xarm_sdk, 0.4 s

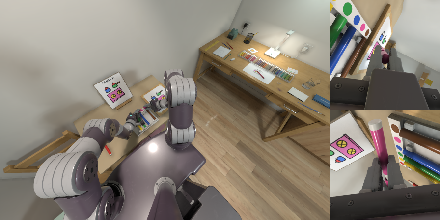R 433 -228 87, 66 54 -52, -67 11 -73, 15. L 428 -153 105, 56 -73 -39, 34 -23 91, 16. Base. Camera -8 -45 857, 36 -32 -88, -66 -75 0
right.set_servo_cartesian([432.9, -228.3, 86.8, -125.2, 26.0, -67.7])
right.set_gripper_position(140)
left.set_servo_cartesian([428.2, -152.9, 104.8, 113.2, 6.8, 40.3])
left.set_gripper_position(144)
base.move(0.0, 0.0, 0.0)

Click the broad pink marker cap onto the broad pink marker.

right.set_servo_cartesian([433.0, -228.4, 86.8, -125.2, 26.0, -67.7])
right.set_gripper_position(2)
left.set_servo_cartesian([432.9, -177.2, 96.9, 113.2, 6.8, 40.3])
left.set_gripper_position(0)
base.move(0.0, -0.2, 0.0)
